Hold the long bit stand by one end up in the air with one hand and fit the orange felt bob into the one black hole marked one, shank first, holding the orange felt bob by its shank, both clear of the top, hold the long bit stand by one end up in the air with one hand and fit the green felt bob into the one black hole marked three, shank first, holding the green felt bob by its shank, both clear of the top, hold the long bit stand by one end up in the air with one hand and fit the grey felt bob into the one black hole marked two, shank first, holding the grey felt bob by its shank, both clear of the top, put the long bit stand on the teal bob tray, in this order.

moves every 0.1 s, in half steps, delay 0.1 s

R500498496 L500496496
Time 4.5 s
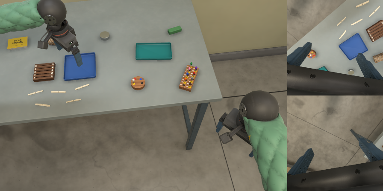C559 R568699321500600500427500568110e573660196 L425695409500600500427500568110e301658393

L502498496499502502500
L509502495497506503500
R501498498 L516508493493512506500
R501498498 L524512495492518510500
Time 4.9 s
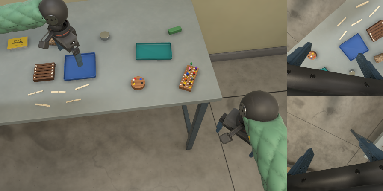C559 R567699321500600500427500568110e573660195 L426696409499600499428500570110e302658393

L531516493490524513500
L536520491487528516500
L538522492486532518500
L539522494488532519500
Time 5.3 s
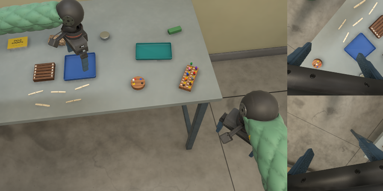C559 R568699322500600500427500568110e573660196 L433700408487599491443500582110e313658397

L540522493490532520500e596492520
L542520493492534518500e597484516
L541516495494534519500e596466509
L540518497494532519500e598452504
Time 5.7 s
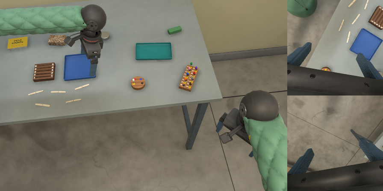C559 R568699322500600500427500568110e573660196 L442706407471595489464500593110e329655400

L542518498496532520500e603440497
L542516498497534518500e607438492
L544516499499536519500e614438486
L543516500499534519500e607462488
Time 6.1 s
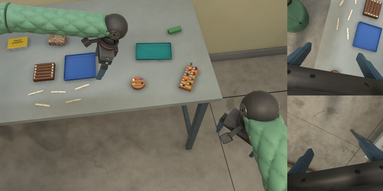C559 R568699321500600500427500568110e573660195 L451710407456589495488500599110e347643399

L542516502501534518500e601490492
L544518503501536518500e600506494
L545516506504536517500e599508491
L545518506504536517500e596506488
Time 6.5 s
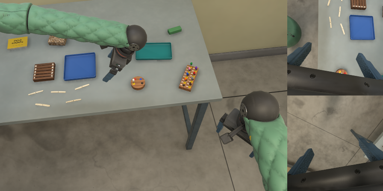C559 R568699321500600500427500568110e573660195 L460714408444583507513500599110e365637397

L546516504505536515500
L548516505505536515500
R496496498 L548516505507536514500
L549518507507536514500
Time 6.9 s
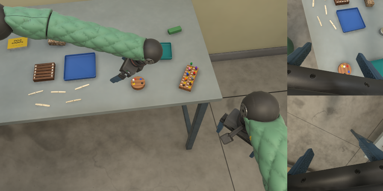C559 R568699321500600500427500568110e573660195 L470718409439575525538500592110e380637394

L552518506508538512500
L551518508509538510500
L551518508509536510500e567508478
L553520507507538509500e570510477
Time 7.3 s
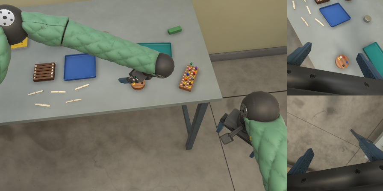C559 R568699321500600500427500568110e573660195 L482723411442568545562500579110e393638391

L555520508508538508500e566512477
L555522508508538506500
L555522508508538506500e550532488
L558524507508540506500e545536490
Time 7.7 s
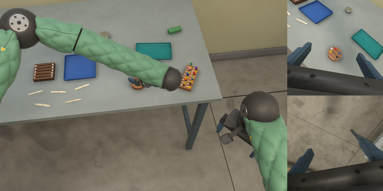C559 R568699321500600500427500568110e573660195 L494727413453562563580500560110e404637386

L558526507509540504500
L559526505510540502500
L559526505508538501500
L559528505506538500500
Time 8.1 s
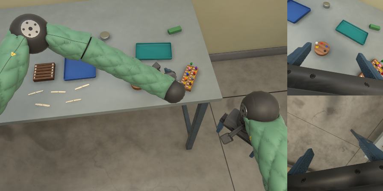C559 R568699321500600500427500568110e573660196 L505733414469556576593500538110e410641384

L561532504506540500500e523552503
L561534504506540500500e513570512
L560536505504540500500e507580516
L561536504503540499500e511568509
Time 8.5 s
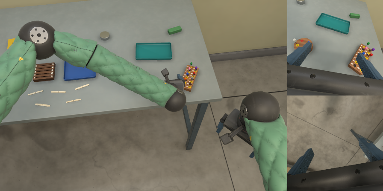C559 R568699321500600500427500568110e573660196 L520740415493552585600501508110e413648385

L562538502503540499500e517550501
L563538500503540497500e521540496
L558538500503538497500e521542496
L549534501501534498500e513548501
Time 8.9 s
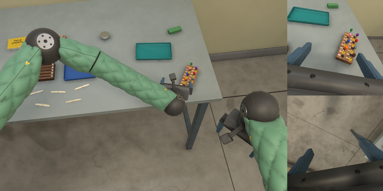C559 R568699321500600500427500568110e573660195 L534749415518550585598501479110e415656386

L537530500500526500500e507558505
L523520501499518497500e500552506
L511508500499510497500e506540502
Le504526500
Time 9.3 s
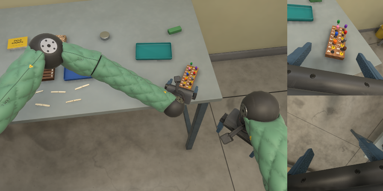C559 R568699321500600500427500568110e573660196 L541754415531550581593501464110e414663387

L498496499
hold
hold
hold
hold
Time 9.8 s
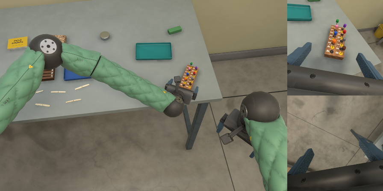C559 R568699321500600500427500568110e573660195 L542755415532550580593500463110e414665388

L494494500
L494494500
hold
hold
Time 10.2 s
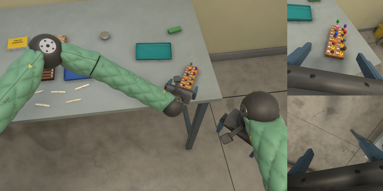C559 R568699321500600500427500568110e573660196 L541755415532550580593500463110e413664388

L499504502
L502514505
L505528509
L509536510500500500470
L508534512
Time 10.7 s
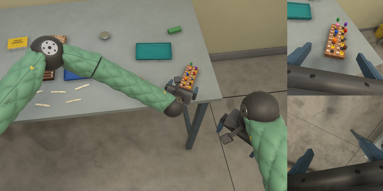C559 R568699321500600500427500568110e573660195 L542758416532550580593500463110e414667387

L508526512
L505520513
L503514514
L501508513
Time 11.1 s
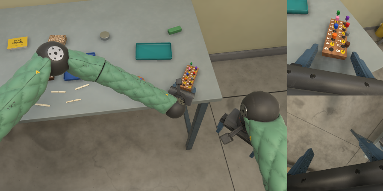C559 R568699321500600500427500568110e573660195 L545765419532550580593500463080e417672386

L502506512
hold
L499500502
hold
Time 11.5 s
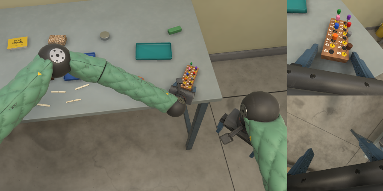C559 R568699321500600500427500568110e573660195 L546767421532550580593500463080e418674386

L496498498500500500460
L496496500500500500460
L497496501500500500460
L498496499500500500460
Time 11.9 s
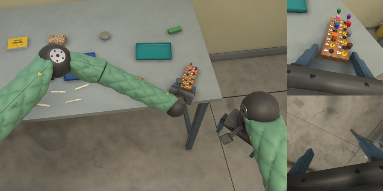C559 R568699321500600500427500568110e573660195 L546767421532550580593500463080e418674386

L498496499500500500490
L496496498500500500490
L496496498500500500490
hold
